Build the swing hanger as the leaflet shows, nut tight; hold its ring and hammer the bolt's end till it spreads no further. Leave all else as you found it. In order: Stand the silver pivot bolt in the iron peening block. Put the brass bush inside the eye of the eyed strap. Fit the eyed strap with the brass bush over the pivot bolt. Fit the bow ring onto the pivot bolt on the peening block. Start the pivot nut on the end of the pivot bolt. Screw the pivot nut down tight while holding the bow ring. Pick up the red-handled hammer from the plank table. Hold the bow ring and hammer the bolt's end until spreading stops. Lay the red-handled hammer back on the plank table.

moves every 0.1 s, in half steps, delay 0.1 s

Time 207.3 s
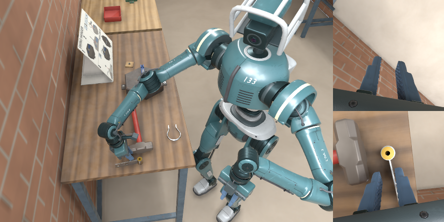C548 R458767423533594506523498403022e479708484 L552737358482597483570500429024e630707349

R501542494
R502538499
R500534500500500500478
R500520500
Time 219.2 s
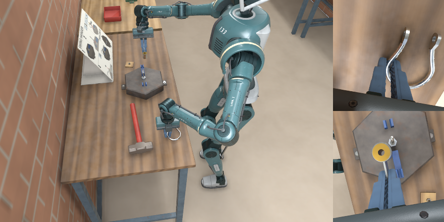C548 R467733575503594466401498486002e521707638 L500782464500600500599500515009e557715417

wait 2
R502522496 L496470498499500506500
R505544490499498498500 L493432500497500514500
R510544478 L486406508494500532500
R508534464 L478398521490500549500
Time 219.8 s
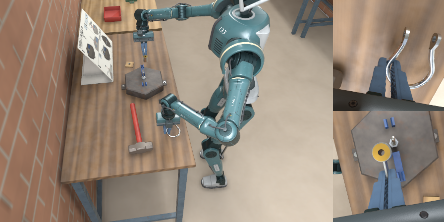C548 R468739573504594465401499485002e522709638 L498772464492600498599508514009e557712415

R508520460 L467420549491500553500
R505508462 L454444578491500553500
R502502477 L446458595491498553500
L446460599489498554500
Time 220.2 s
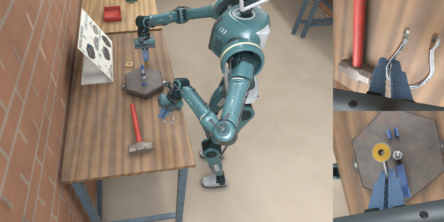C548 R469743565504594466401499485002e520712634 L490756477454588490587547512009e555713416

L448458598489500554500
L448458598491500553500
L449458600492500555500
L451456599490500556500
